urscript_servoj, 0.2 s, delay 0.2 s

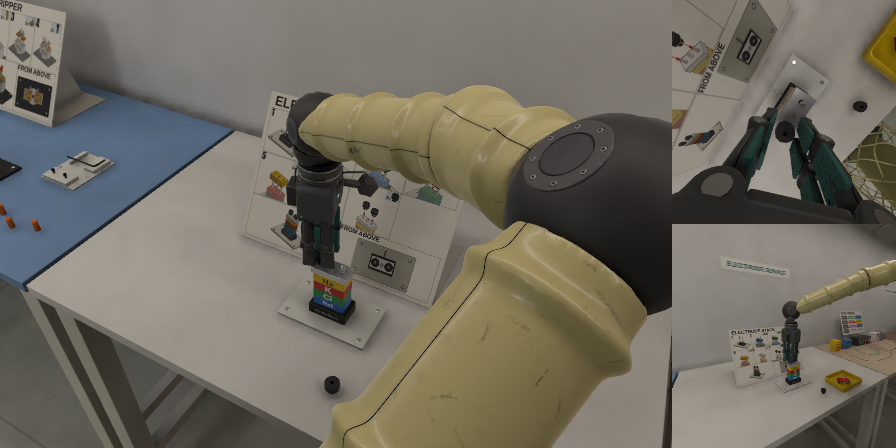R joints 127 18 53 97 125 66 130, 737 20 146, 0 0 -100, -94 -35 0, 29. Torso joints 580. Base. Camera 200 -351 744, 65 41 -64, 54 -84 1
servoj([2.2103, 0.3123, 0.9295, 1.6951, 2.1750, 1.1594, 2.2640])
rq_move(190)
set_torso([0.580])
set_base([0.000, 0.000, 0.0000])

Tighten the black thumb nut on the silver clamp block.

servoj([2.1263, 0.3697, 1.0617, 1.6945, 2.0690, 1.2588, 1.4687])
set_base([0.000, 0.000, -0.0003])
